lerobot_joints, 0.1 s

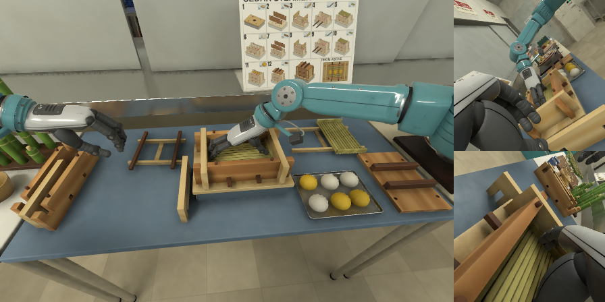R joints 103 33 -102 85 112 -47 -50, 567 -84 91, 18 -3 -98, 1 100 -3, 96, tips 17 -29 114, 21 127 110, 5 127 111. L joints 93 67 -79 99 138 -57 -62, 502 212 206, 8 -40 -91, -17 90 -41, 20, tips 15 -29 124, 23 -64 125, 7 -64 126. Torso joints 239. Base. Head -5 45. Camera 178 -8 496, 71 -7 -70, -9 -100 0
{"right_j1.pos": 102.6, "right_j2.pos": 32.9, "right_j3.pos": -101.7, "right_j4.pos": 85.3, "right_j5.pos": 111.5, "right_j6.pos": -47.0, "right_j7.pos": -50.3, "right_grip.pos": 100, "right_thumb_x.pos": 16.9, "right_thumb_y.pos": -28.6, "right_thumb_z.pos": 113.7, "right_index_x.pos": 20.7, "right_index_y.pos": 127.4, "right_index_z.pos": 109.8, "right_middle_x.pos": 4.7, "right_middle_y.pos": 127.0, "right_middle_z.pos": 111.2, "left_j1.pos": 92.9, "left_j2.pos": 66.8, "left_j3.pos": -78.7, "left_j4.pos": 98.5, "left_j5.pos": 138.1, "left_j6.pos": -56.6, "left_j7.pos": -61.9, "left_grip.pos": 21, "left_thumb_x.pos": 15.2, "left_thumb_y.pos": -29.4, "left_thumb_z.pos": 124.0, "left_index_x.pos": 23.4, "left_index_y.pos": -64.3, "left_index_z.pos": 125.0, "left_middle_x.pos": 6.5, "left_middle_y.pos": -64.2, "left_middle_z.pos": 125.7, "t1.pos": 238.6, "forward.pos": 0.0, "left.pos": 0.0, "turn_left.pos": 0.0, "pan.pos": -5.4, "tilt.pos": 44.6}

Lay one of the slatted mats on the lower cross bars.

{"right_j1.pos": 102.5, "right_j2.pos": 32.9, "right_j3.pos": -101.6, "right_j4.pos": 85.3, "right_j5.pos": 111.6, "right_j6.pos": -47.2, "right_j7.pos": -50.3, "right_grip.pos": 100, "right_thumb_x.pos": 14.9, "right_thumb_y.pos": -29.6, "right_thumb_z.pos": 112.7, "right_index_x.pos": 20.7, "right_index_y.pos": 119.8, "right_index_z.pos": 114.9, "right_middle_x.pos": 3.7, "right_middle_y.pos": 122.0, "right_middle_z.pos": 115.2, "left_j1.pos": 92.9, "left_j2.pos": 66.8, "left_j3.pos": -78.7, "left_j4.pos": 98.6, "left_j5.pos": 138.1, "left_j6.pos": -56.6, "left_j7.pos": -61.9, "left_grip.pos": 20, "left_thumb_x.pos": 15.2, "left_thumb_y.pos": -29.4, "left_thumb_z.pos": 124.0, "left_index_x.pos": 23.4, "left_index_y.pos": -64.2, "left_index_z.pos": 125.0, "left_middle_x.pos": 6.5, "left_middle_y.pos": -64.3, "left_middle_z.pos": 125.7, "t1.pos": 238.5, "forward.pos": 0.0, "left.pos": 0.1, "turn_left.pos": 0.0, "pan.pos": -5.5, "tilt.pos": 44.6}
